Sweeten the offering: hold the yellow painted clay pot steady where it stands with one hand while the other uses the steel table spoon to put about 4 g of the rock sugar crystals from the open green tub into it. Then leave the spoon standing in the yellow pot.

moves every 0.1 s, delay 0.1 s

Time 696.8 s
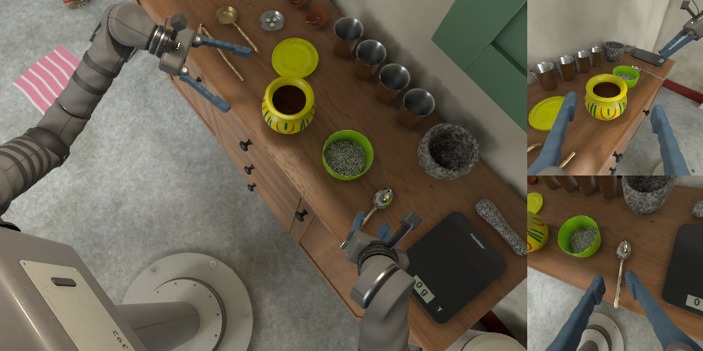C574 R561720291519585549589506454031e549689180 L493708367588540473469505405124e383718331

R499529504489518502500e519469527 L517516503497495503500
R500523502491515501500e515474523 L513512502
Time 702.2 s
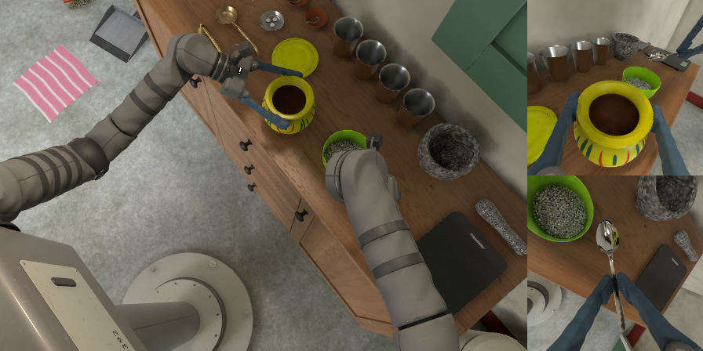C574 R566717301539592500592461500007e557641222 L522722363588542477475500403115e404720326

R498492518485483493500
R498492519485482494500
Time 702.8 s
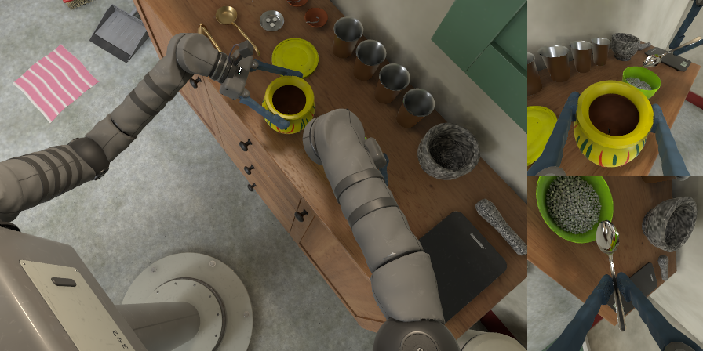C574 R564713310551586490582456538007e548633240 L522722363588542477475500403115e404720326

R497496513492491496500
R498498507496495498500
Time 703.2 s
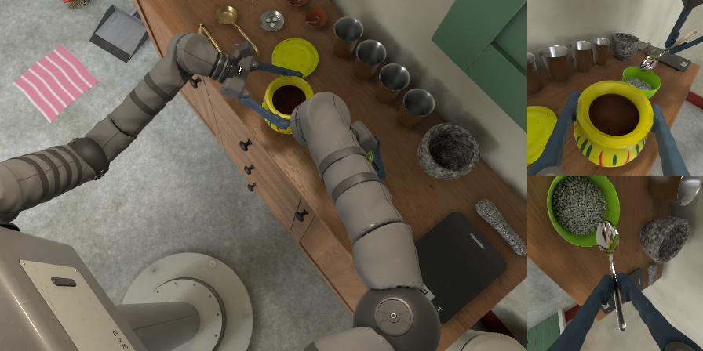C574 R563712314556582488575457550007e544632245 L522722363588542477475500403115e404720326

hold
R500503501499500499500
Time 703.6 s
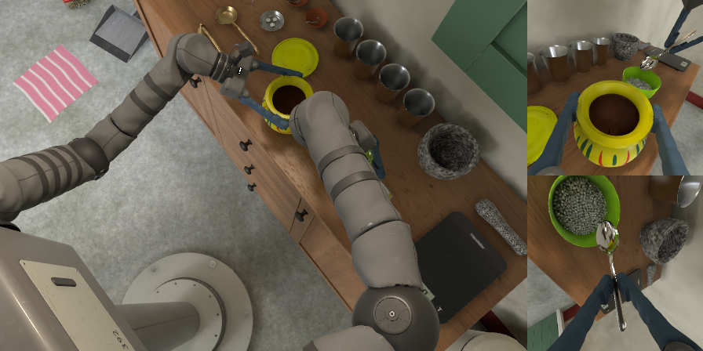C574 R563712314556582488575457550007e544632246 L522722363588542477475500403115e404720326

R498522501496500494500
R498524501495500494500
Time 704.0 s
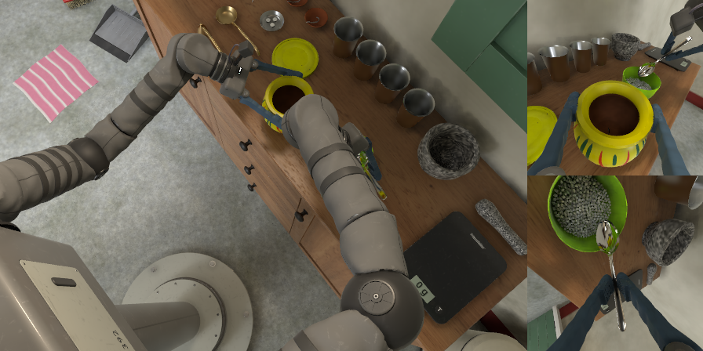C574 R563719315561577484572454552007e540636251 L522722363588542477475500403115e404720326

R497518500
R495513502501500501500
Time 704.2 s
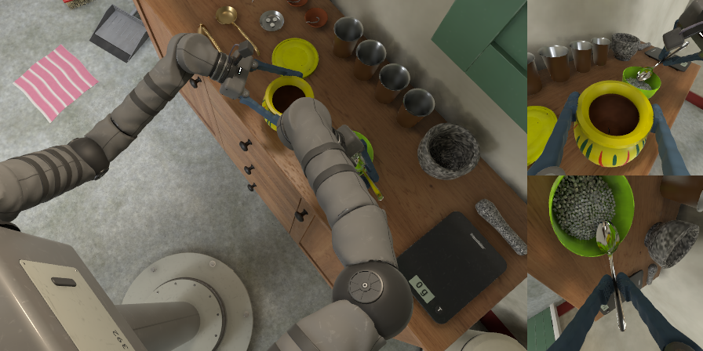C574 R562723315563576482571453553007e538639253 L522722363588542477475500403115e404720326

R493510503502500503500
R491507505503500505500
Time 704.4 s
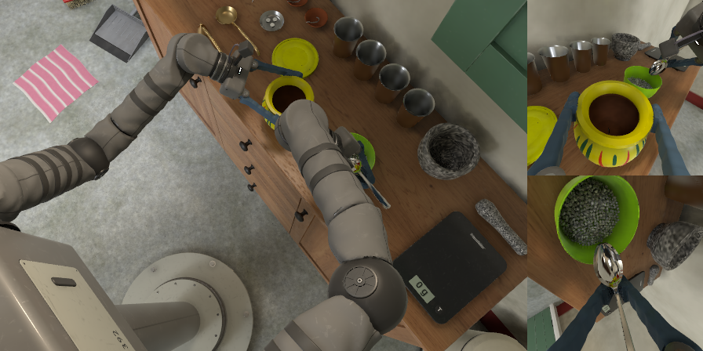C574 R562725315563576483571454553000e538640253 L522722363588542477475500403115e404720326

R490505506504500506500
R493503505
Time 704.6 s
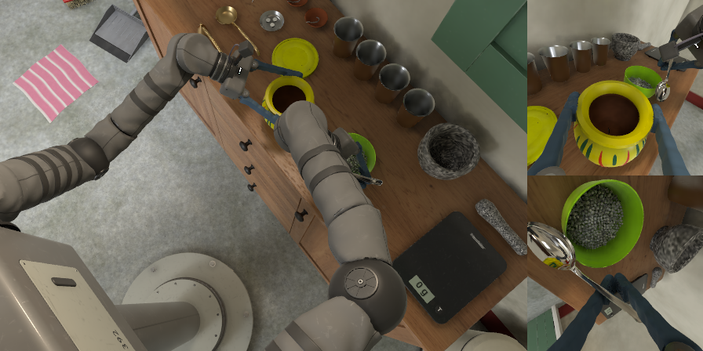C574 R560726316560578484572455552000e539641252 L522722363588542477475500403115e404720326

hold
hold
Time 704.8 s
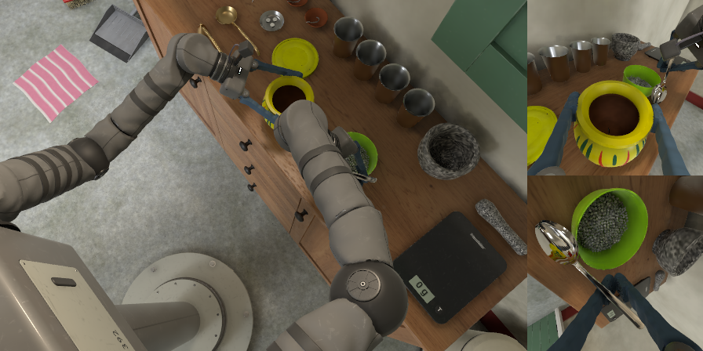C574 R559726317558580485574456551000e539641252 L522722363588542477475500403115e404720326

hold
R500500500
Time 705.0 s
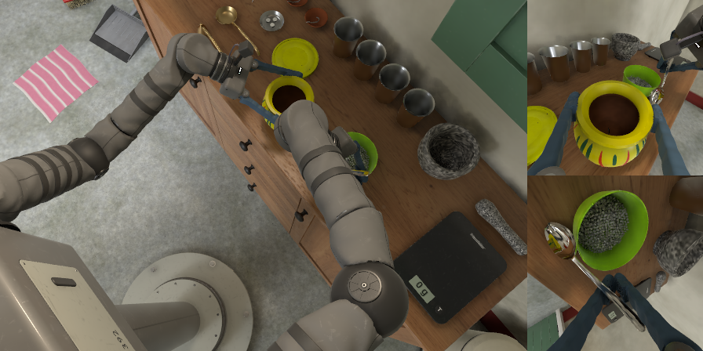C574 R559727317558580486574456551000e539641252 L522722363588542477475500403115e404720326

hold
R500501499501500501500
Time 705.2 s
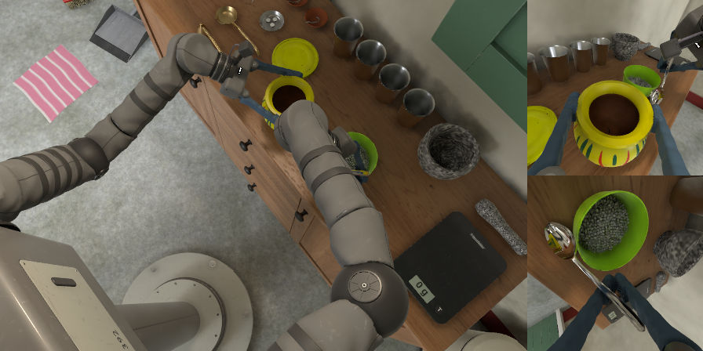C574 R559727317558580486574456551000e539641252 L522722363588542477475500403115e404720326

R499502498502499503500
R498505496505499508500
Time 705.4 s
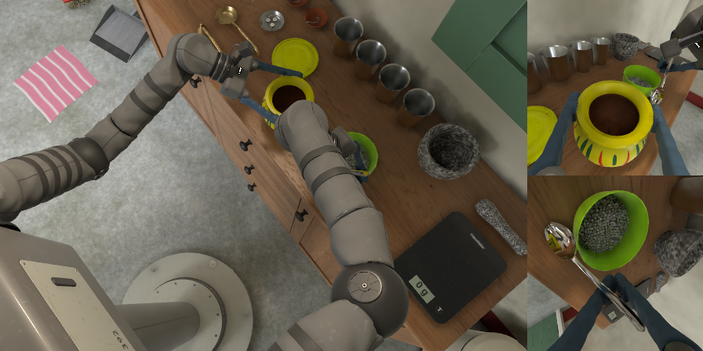C574 R559727317558581486574456551000e540641251 L522722363588542477475500403115e404720326

R497508494507498512500
R496511492509498515500
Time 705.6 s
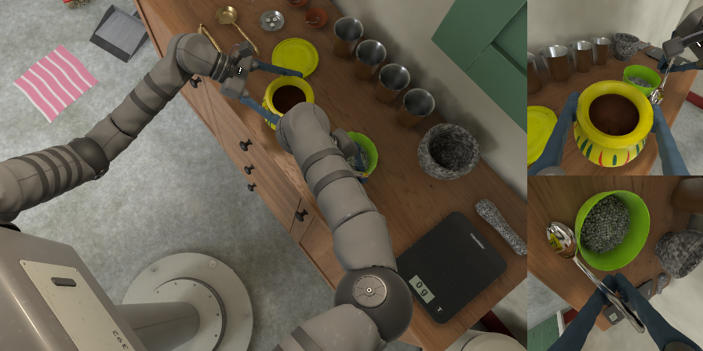C574 R558727316554583489575458551000e543642247 L521722363588542477475500403115e404720326

R494512491510497517500
R493512491511497518500
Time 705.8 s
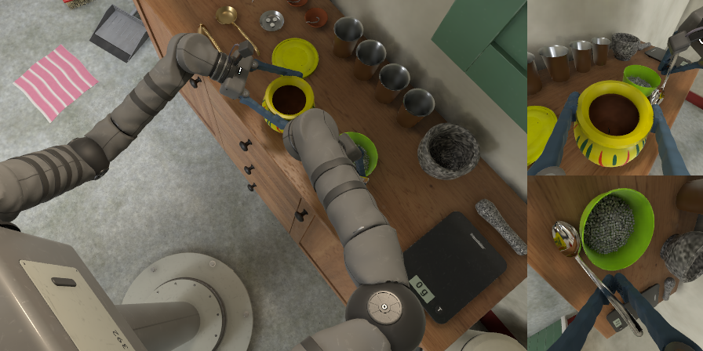C574 R558729315547588494578462550000e548644241 L521722363588542477475500403115e404720326

R493512491512497519500
R492512491512497519500
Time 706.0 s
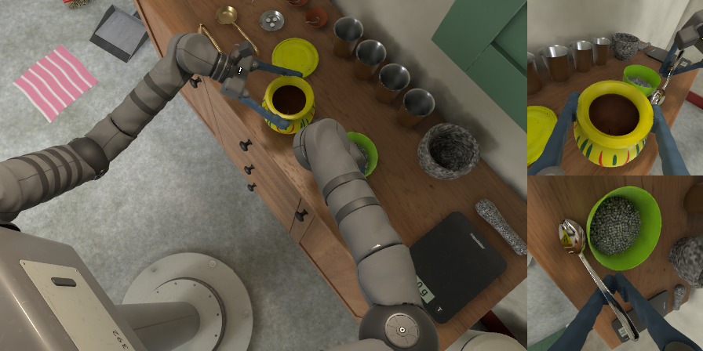C574 R556731313537593500581468549000e552647234 L521722363588542477475500403115e404720326

R492512492512497519500
R491512492511497518500
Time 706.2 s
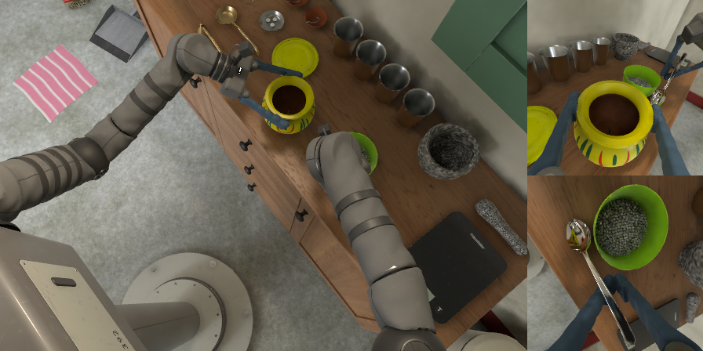C574 R555733312527596507583473548000e555650226 L521722363588542477475500403115e404720326

R491512493511497518500
R491512493512497519500
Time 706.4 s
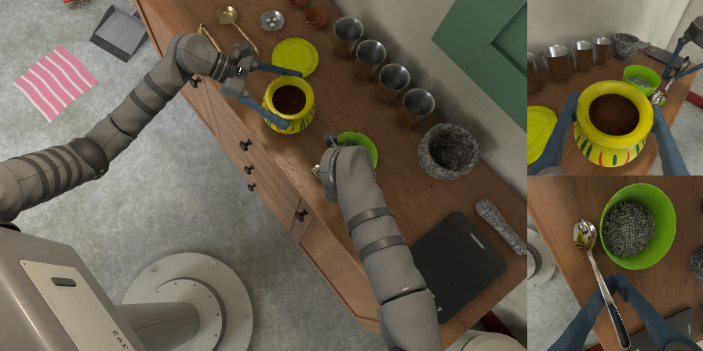C574 R554735310517598513585479548000e557654220 L521722363588542477475500403115e404720326

R491512494512496519500
R491511494512496519500
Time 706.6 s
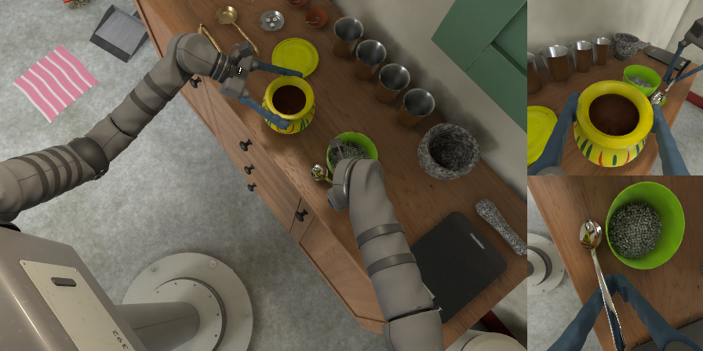C574 R552737309506598519586485549000e558658214 L521722363588542477475500403115e404720326

R491511495512497518500
R492510495510498516500
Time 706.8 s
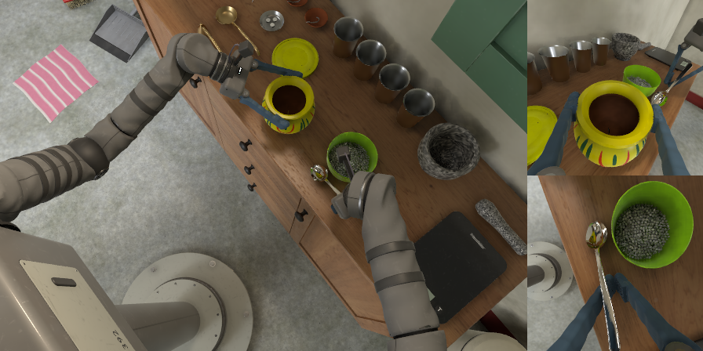C574 R551739308495597526586491550000e559662208 L521722363588542477475500403115e404720326

R494510496509498514500
R496508497
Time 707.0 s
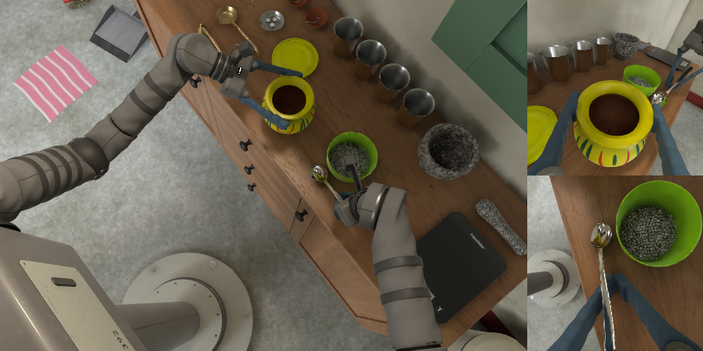C574 R549741308486594531586497551000e559666204 L521722363588542477475500403115e404720326

R498507497504499506525
hold
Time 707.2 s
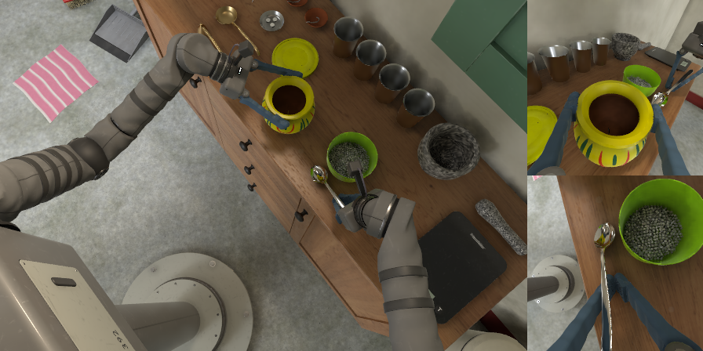C574 R549742307480592534586499551000e558667202 L521722363588542477475500403115e404720326

hold
R500500500500500500500
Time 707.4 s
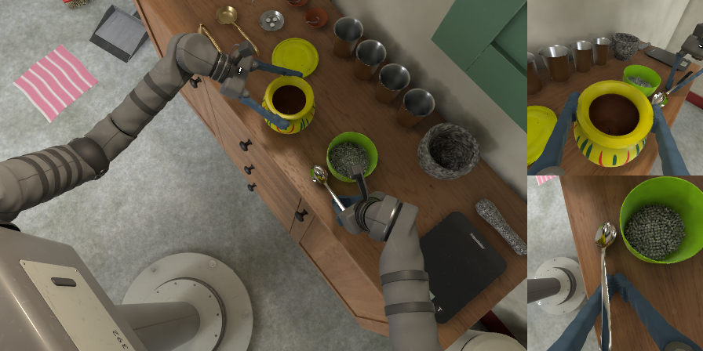C574 R548743307479591535586500552000e558668202 L521722363588542477475500403115e404720326

hold
hold
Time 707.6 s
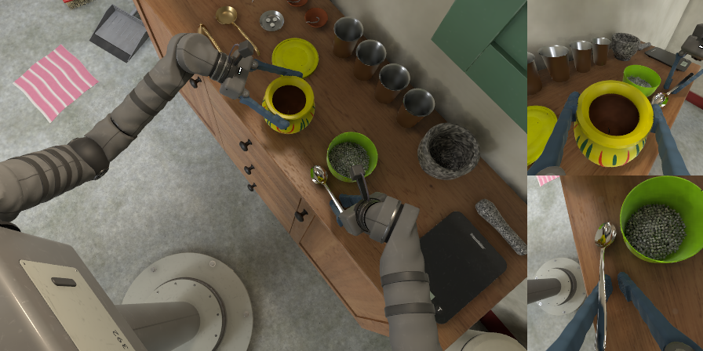C574 R549743307479591535586500552025e558668202 L521722363588542477475500403115e404720326

hold
hold
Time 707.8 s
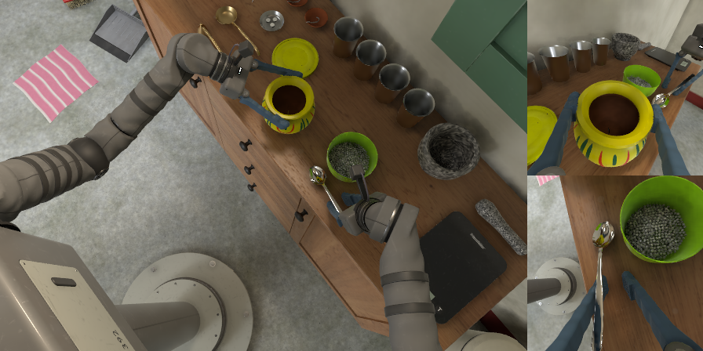C574 R548743307479591535586500552025e558668202 L521722363588542477475500403115e404720326

R499500500500498501500
R498500500499495503506
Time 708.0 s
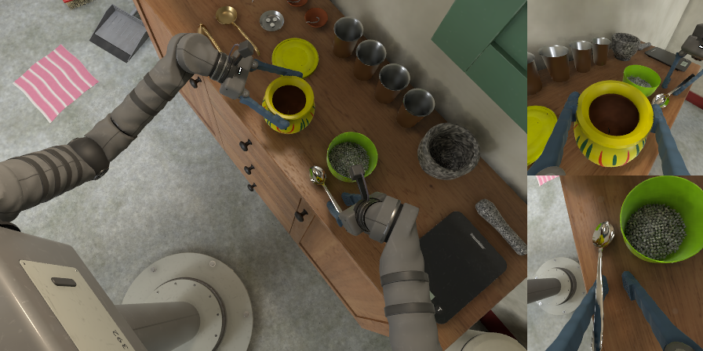C574 R548743307479591535586500552025e558668202 L521722363588542477475500403115e404720326

R496499501498491506500
R494498501498487508511
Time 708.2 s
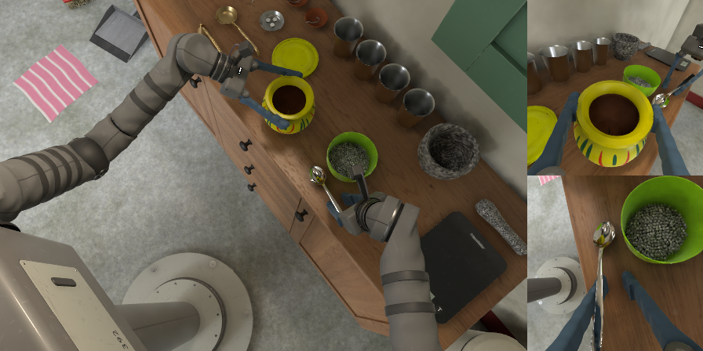C574 R548743307476591534584502554025e558668203 L521722363588542477475500403115e404720326

R492498501498484510500
R492499501498483510500
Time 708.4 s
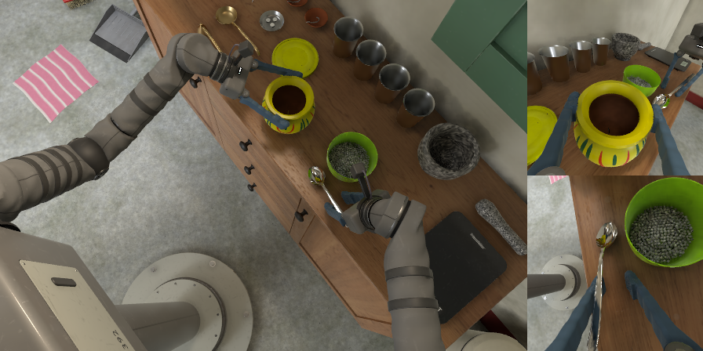C574 R547743307470590530579507561036e558668206 L521722363588542477475500403115e404720326

R493499501498486509500
R494499501498489507500
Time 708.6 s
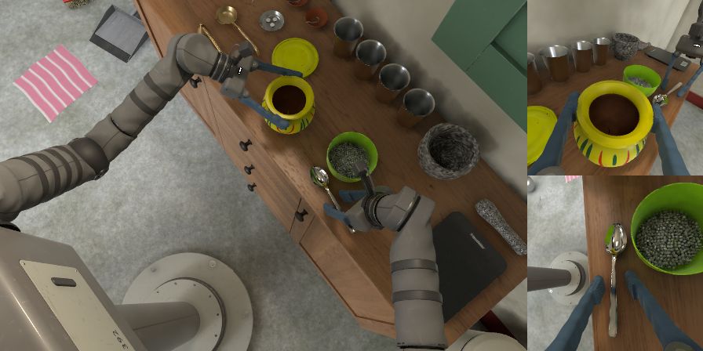C574 R546742307462589526573512568036e557667210 L521722363588542477475500403115e404720326

hold
R497500500499497502503
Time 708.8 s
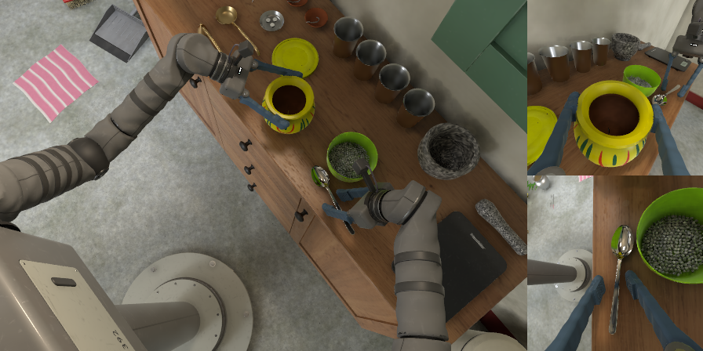C574 R545742307457587522568515572036e556667213 L521722363588542477475500403115e404720326

R499501500500499500503
R499501500500500500500
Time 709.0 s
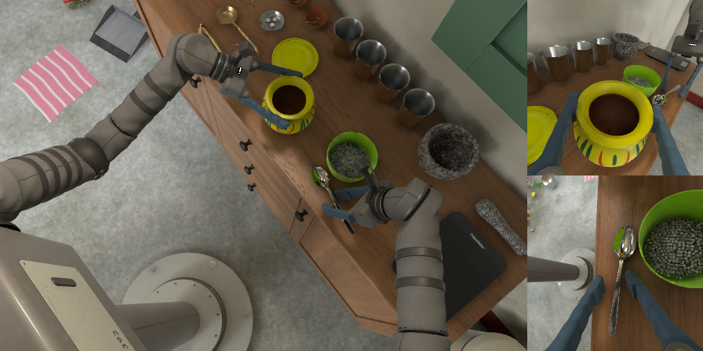C574 R545742307456587521567516573036e556667213 L521722363588542477475500403115e404720326

hold
hold
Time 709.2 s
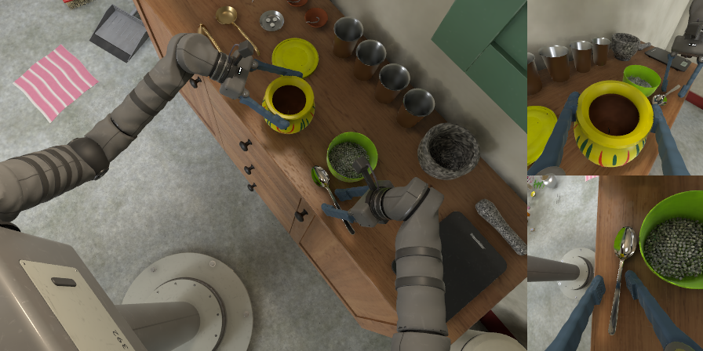C574 R545742307456587521567516573038e556667213 L521722363588542477475500403115e404720326

hold
hold
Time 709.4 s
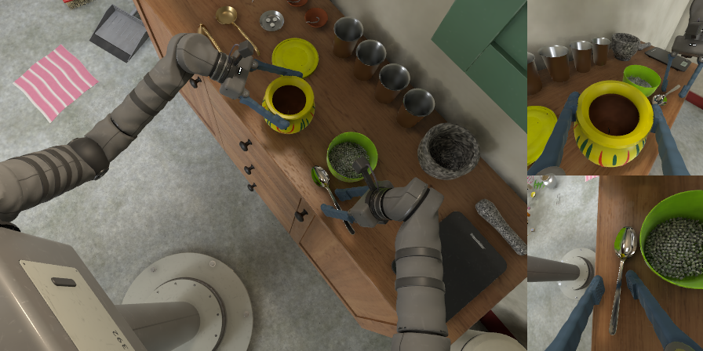C574 R545742307456587521567516573038e556667213 L521722363588542477475500403115e404720326

hold
R501501500500502499500
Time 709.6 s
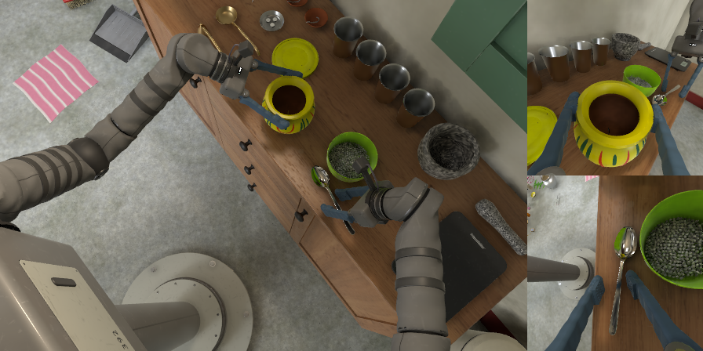C574 R545742307456587521567516573038e556667213 L521722363588542477475500403115e404720326

R502501500501505497495
R504501499501510494500
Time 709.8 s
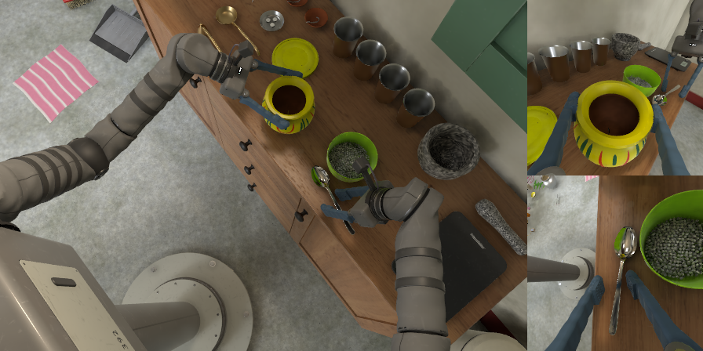C574 R545742307457587522568516572039e556667212 L521722363588542477475500403115e404720326

R505501498502515492490
R506501497502518491500
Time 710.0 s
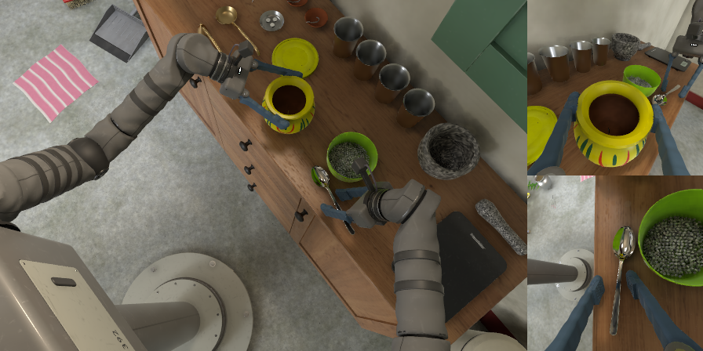C574 R545742307461589525572513568037e557667209 L521722363588542477475500403115e404720326

R505501498503519491497
R505502498502516492500
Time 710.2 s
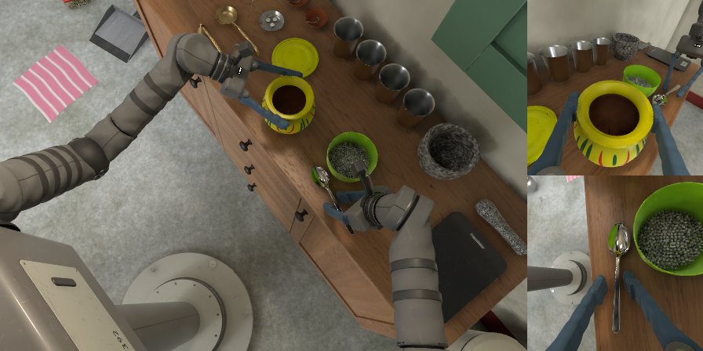C574 R546742306469590530580508560026e558667204 L521722363588542477475500403115e404720326

R503503499502513493500
R502504499
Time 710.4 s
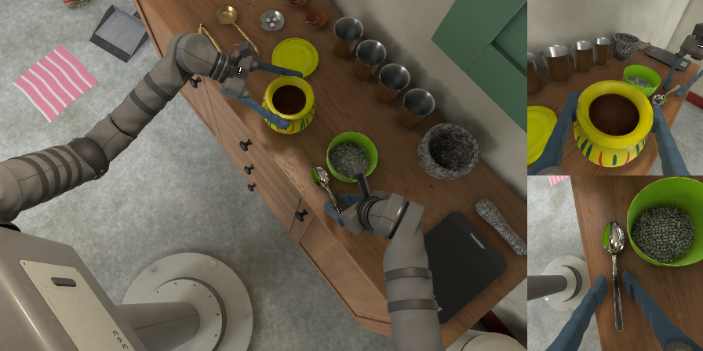C574 R547743306476591534585503552026e558668202 L521722363588542477475500403115e404720326

R501504500501504498500
R501503500
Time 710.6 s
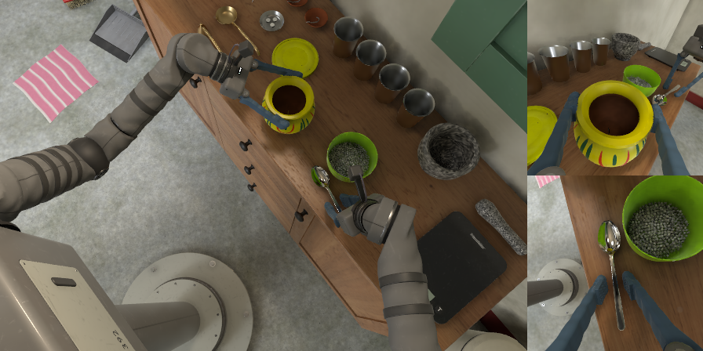C574 R547743306480591535587500548026e558668201 L521722363588542477475500403115e404720326

hold
hold
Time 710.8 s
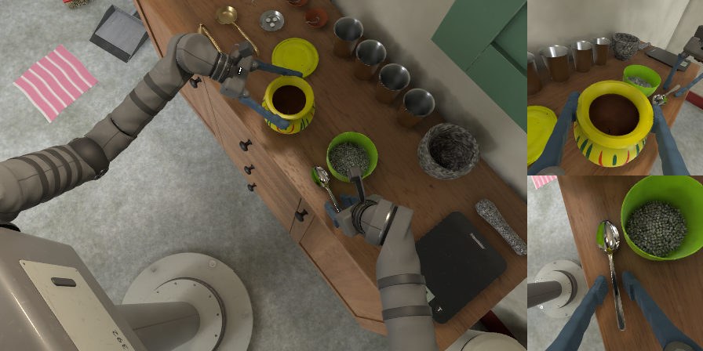C574 R547743306480591536588500548026e558668201 L521722363588542477475500403115e404720326

hold
R500503499500500500490
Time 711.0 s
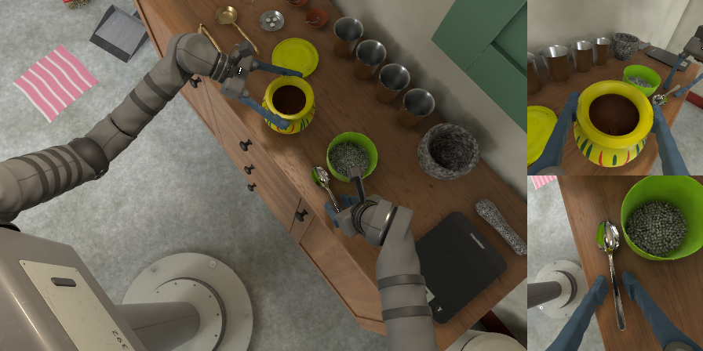C574 R547743306480591536588500548026e558668201 L521722363588542477475500403115e404720326

R500503499500500500490
R500503499499500500490
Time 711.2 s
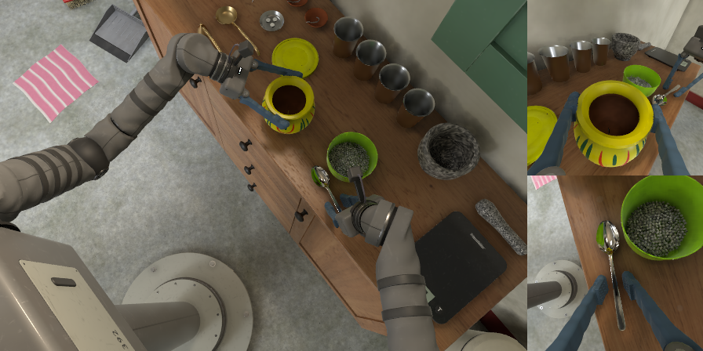C574 R547743306481591536588500548026e558668200 L521722363588542477475500403115e404720326

hold
R500502500499500500484
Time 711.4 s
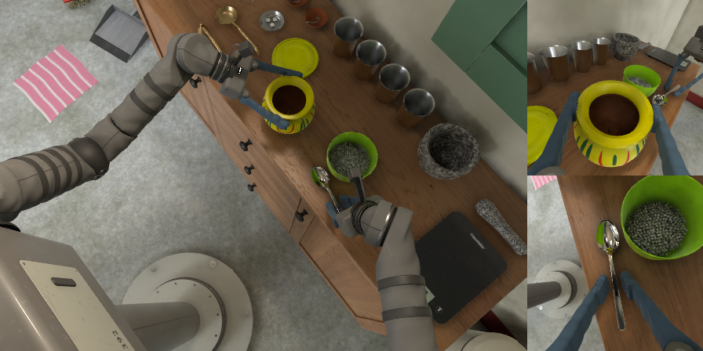C574 R547743306481591536588500548016e558668200 L521722363588542477475500403115e404720326

hold
hold
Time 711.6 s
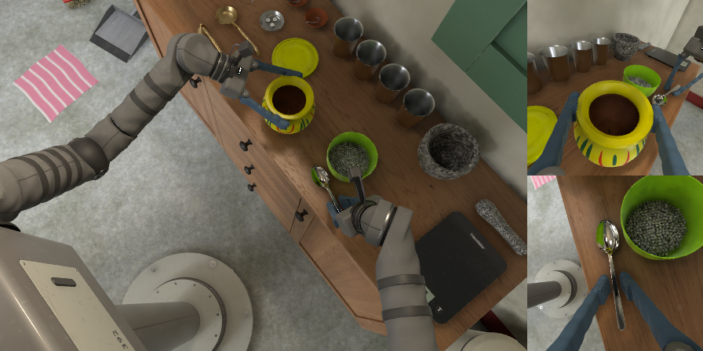C574 R547744306481591536588500548016e558668201 L521722363588542477475500403115e404720326

hold
hold
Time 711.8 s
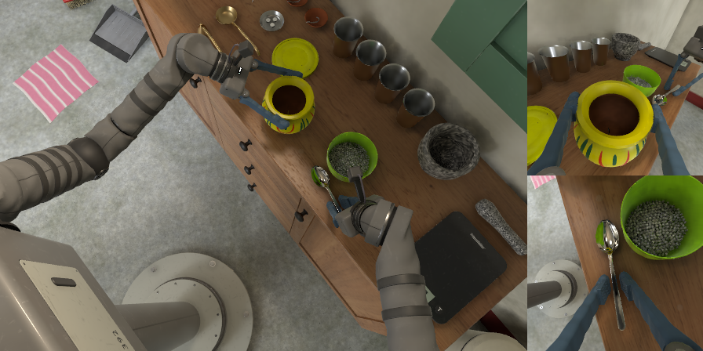C574 R548744306481592535588500547008e558668201 L521722363588542477475500403115e404720326

hold
hold
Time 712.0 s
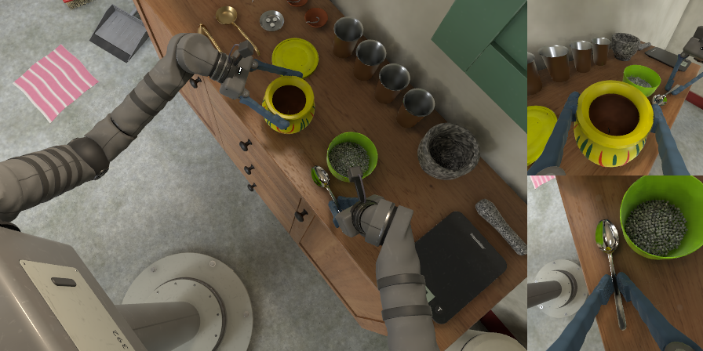C574 R548744306481592535588500547008e558668201 L521722363588542477475500403115e404720326

hold
R499497500
